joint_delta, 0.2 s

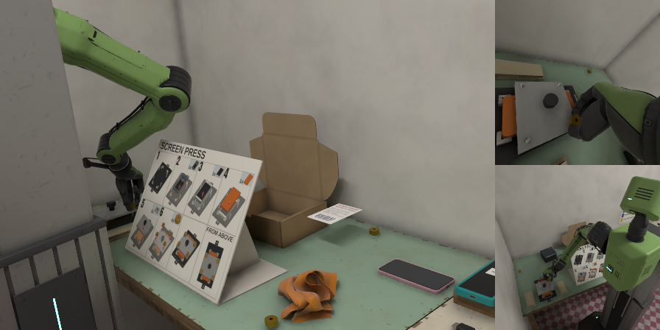R joints -41 51 108 -58 94, 255 -464 53, -1 1 -100, 55 -83 -1, 20, tips 16 29 125, 24 65 125, 6 63 125, -10 40 65. Torso joints 801. Base. Camera -1016 350 528, 67 -70 -26, -74 -66 -10

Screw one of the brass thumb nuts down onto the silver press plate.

R555449505367567485t499503499i500499500m500498499r500500500 B500500500
